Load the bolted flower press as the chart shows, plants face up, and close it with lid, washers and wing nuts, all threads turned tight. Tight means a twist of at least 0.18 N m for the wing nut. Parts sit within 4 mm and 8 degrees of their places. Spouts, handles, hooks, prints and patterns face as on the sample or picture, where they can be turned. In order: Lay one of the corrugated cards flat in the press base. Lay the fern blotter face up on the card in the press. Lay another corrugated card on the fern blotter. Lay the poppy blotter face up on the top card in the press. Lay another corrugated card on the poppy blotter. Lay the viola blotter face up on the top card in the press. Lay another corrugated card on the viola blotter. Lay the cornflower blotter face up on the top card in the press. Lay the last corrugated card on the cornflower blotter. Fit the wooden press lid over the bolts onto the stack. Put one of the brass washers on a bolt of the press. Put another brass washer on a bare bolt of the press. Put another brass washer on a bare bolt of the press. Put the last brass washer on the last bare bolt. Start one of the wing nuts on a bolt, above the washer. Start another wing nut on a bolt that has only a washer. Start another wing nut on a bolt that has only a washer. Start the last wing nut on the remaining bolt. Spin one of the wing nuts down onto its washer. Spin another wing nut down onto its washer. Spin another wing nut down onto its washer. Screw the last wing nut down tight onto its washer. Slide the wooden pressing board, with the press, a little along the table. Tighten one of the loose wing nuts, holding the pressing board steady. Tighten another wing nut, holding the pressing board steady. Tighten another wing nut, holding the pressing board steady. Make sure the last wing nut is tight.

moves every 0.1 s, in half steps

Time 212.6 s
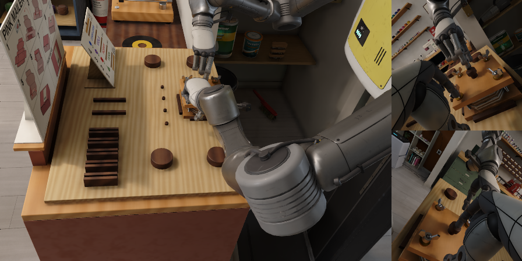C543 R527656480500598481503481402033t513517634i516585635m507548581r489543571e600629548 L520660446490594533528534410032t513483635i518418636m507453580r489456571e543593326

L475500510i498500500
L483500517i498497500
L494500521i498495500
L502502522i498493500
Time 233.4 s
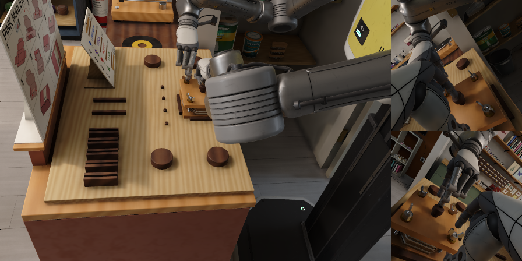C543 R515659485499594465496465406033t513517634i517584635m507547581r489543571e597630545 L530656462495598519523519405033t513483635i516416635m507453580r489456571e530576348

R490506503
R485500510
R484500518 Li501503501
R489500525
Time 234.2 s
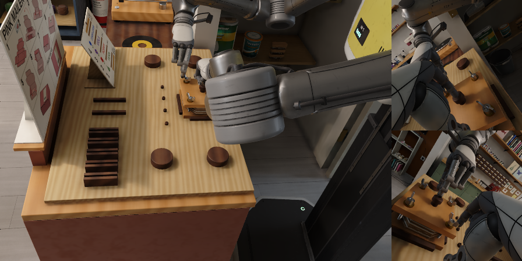C543 R512660491498594466496466406035t513517634i515588635m507547581r489543571e595628547 L530656461495598519524519405033t513483635i517415636m507453580r489456571e530576348

R525496505i501494500
R529496497i501494500
R531498490i502495500 Li500504499
R527500483i502498500
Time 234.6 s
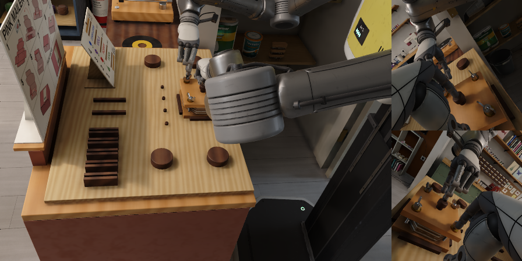C543 R516660492498594466496466406032t513517634i515583635m507547581r489543571e600628549 L530656462495598519524519405033t513483635i517416636m507453580r489456571e530576348

R522500476
R512500474i502502500 Li500503500
R502500475i501504500
R493502480i500505500
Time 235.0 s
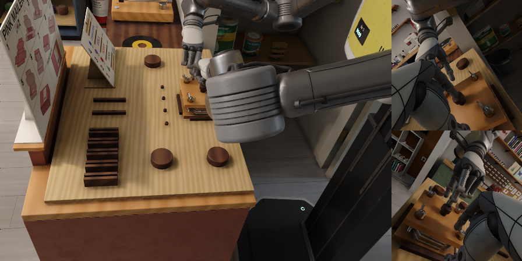C543 R519660488498594466496466406030t513517634i517578635m507547581r489543571e601629548 L530656462495598518524519405033t513483635i516416635m507453580r489456571e530576348

R487502485i500507500
R481502490i499507501
R478500495i499506501 Li500503501
R477500504i498505501
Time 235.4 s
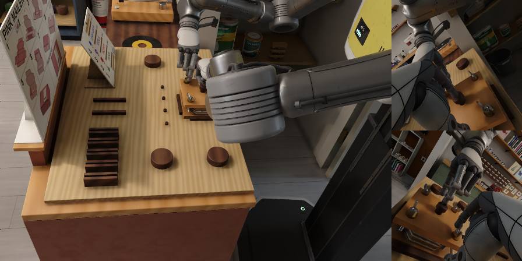C543 R516661485499594466497466406032t513517634i518584635m507547581r489543571e597630546 L530656462495598518524519405033t513483635i516416635m507453580r489456571e530576348

R478500511i498504500
R481498518 Li501502500
R487498521i499499499
R495498522
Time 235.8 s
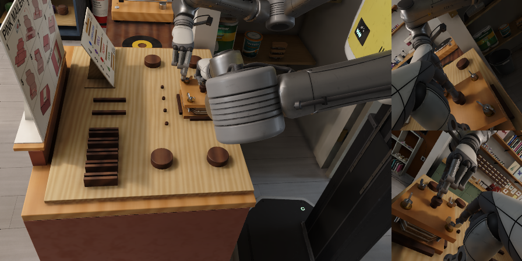C543 R511661488499594466497466406036t513517634i516591636m507547581r489543571e594628546 L530656461495598519523519405033t513483635i516415636m507453580r489456571e530576348

R504496520i499495500
R513496515i499494500
R519496510i500493500
R525496505i501492500
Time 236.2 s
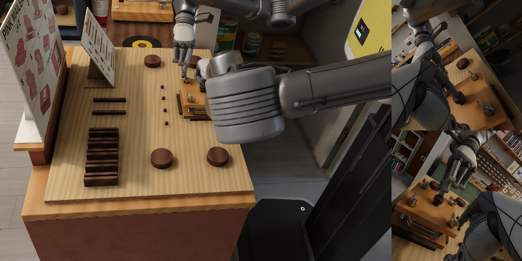C543 R513661492498594466496466406035t513517634i514589635m507547581r489543571e596627548 L530656461495598519523519405033t513483635i517415636m507453580r489456571e530576348

R529496497i502492500
R529498489 Li499502500
R526498481i503495500
R521500478
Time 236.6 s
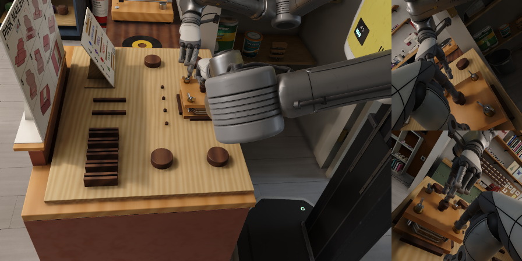C543 R518660491498594466496466406031t513517634i516580635m507547581r489543571e601628549 L530656462495598519523519405033t513483635i516416635m507453580r489456571e530576348

R512502474
R501502476i500503500
R495502481i500505500
R495500488i500507500
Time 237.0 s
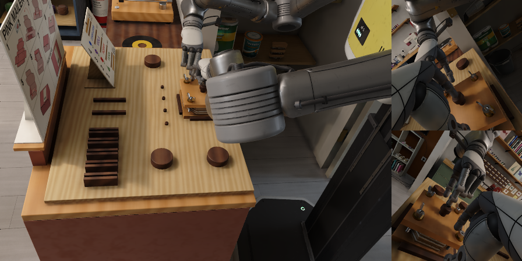C543 R518661487498594466496466406030t513517634i517578635m507547581r489543571e601629547 L530656462495598519523519405033t513483635i516416635m507453580r489456571e530576348

Ri499508501
Ri499507501
R500498497i499506500 Li501502500
Ri499505500
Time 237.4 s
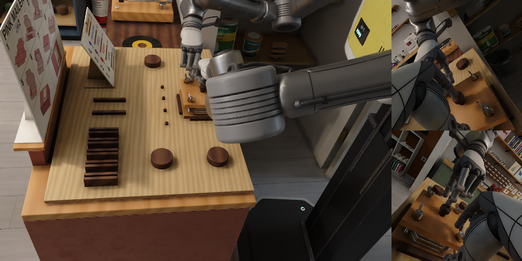C543 R518661486498594466497466406032t513517634i517584635m507547581r489543571e600629547 L530656462495598519523519405033t513483635i516416635m507453580r489456571e530576348

hold
R495500497
R486500493i499503500 Li500502500
R479500497i499502500
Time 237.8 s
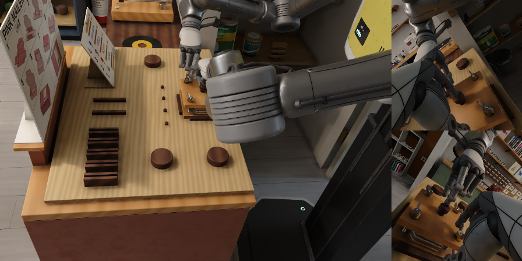C543 R517661486498594466497466406034t513517634i517586635m507547581r489543571e599629546 L530656462495598518524519405033t513483635i516415635m507453580r489456571e530576348

R476500502
R478500511i499501500
R482500515
R487498519i499498500
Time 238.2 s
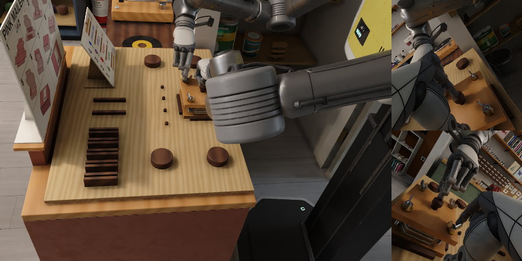C543 R512661487499594466497465406035t513517634i516589636m507547581r489543571e595629546 L530656461495598518523519405033t513483635i516415635m507453580r489456571e530576348

R492498522i499496500
R501498520i499495500
R510496518i500494500
R517496512i500493500 Li500503501
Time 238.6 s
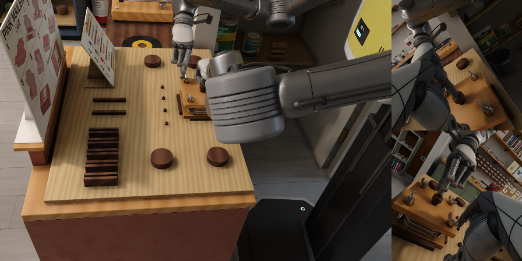C543 R511661491498594466496466406035t513517634i515588636m507547581r489543571e595627547 L530656461495598519523519405033t513483635i516415635m507453580r489456571e530576348

R525496505i501493500
R527496498
R528498490i502495499
R526500484
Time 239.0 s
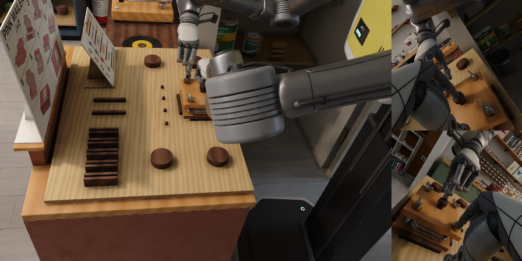C543 R516660492498594466496466406032t513517634i515583635m507547581r489543571e599628549 L530656462495598519523519405033t513483635i516416636m507453580r489456571e530576348

R522500479i502498500
R515500474i502502500
R505500475i501504501 Li500502500
R495500478i501505501
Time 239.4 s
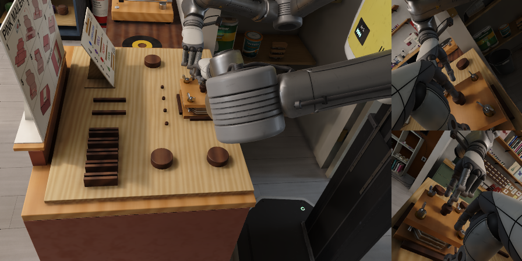C543 R519661488498594466496466406030t513517634i517578634m507547581r489543571e601629548 L530656462495598519523519405033t513483635i516416636m507453580r489456571e530576348

R487502482i500507501 Li500502499
R483502488i499507501
R478500495i499506500
R477500504 Li500502500
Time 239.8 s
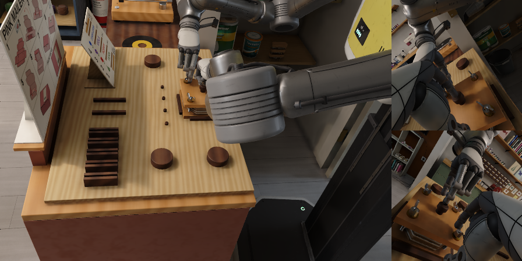C543 R516661485499594466497466406032t513517634i518583636m507547581r489543571e597629546 L530656462495598518523519405033t513483635i516415635m507453580r489456571e530576348

R478500511i498505500
R480498517
R485498520i498500500
R492498522i499497500
